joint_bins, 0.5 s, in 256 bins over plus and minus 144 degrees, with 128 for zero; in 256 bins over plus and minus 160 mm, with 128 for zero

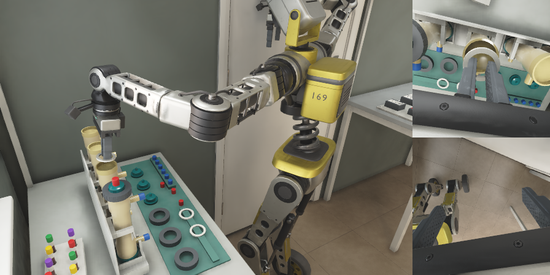R joints 8 120 25 122 -51 100 -147, 275 -318 1226, 3 -7 -100, 13 -99 7, 110. L joints 72 96 -65 93 -95 94 -120, 338 576 1062, 6 12 -99, 89 -45 0, 14. Torso joints 465. Base. Camera -291 1003 1503, 50 -72 -48, -82 -58 1

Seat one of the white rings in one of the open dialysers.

128 128 128 128 128 128 128 255 126 128 126 128 128 124 128 40 128 128 128 128
